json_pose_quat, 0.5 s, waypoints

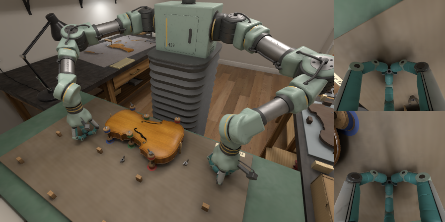R 563 -243 834, 0 0 -100, 66 -75 0, 13, tips 0 -15 132, 12 6 132, -12 7 133. L 472 347 835, 0 0 -100, 100 9 0, 11, tips 0 12 133, 11 -7 133, -13 -8 133. Base. Camera 850 332 1392, -69 -37 -62, -47 88 0
{"right": {"position": [0.563, -0.243, 0.834], "rotation": [0.001, 0.935, 0.354, 0.000], "gripper": 0.013, "thumb": [0.000, -0.015, 0.132], "index": [0.012, 0.006, 0.132], "middle": [-0.012, 0.007, 0.133]}, "left": {"position": [0.472, 0.347, 0.835], "rotation": [0.000, -0.674, -0.739, -0.001], "gripper": 0.011, "thumb": [0.000, 0.012, 0.133], "index": [0.011, -0.007, 0.133], "middle": [-0.013, -0.008, 0.133]}, "base": [0.000, 0.000, 0.000]}

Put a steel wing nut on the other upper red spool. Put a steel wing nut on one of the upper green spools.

{"right": {"position": [0.562, -0.238, 0.869], "gripper": 0.000, "thumb": [0.000, -0.012, 0.131], "index": [0.007, 0.004, 0.130], "middle": [-0.006, 0.004, 0.130]}, "left": {"position": [0.469, 0.343, 0.869], "gripper": 0.000, "thumb": [0.000, 0.010, 0.131], "index": [0.006, -0.004, 0.130], "middle": [-0.007, -0.004, 0.129]}}
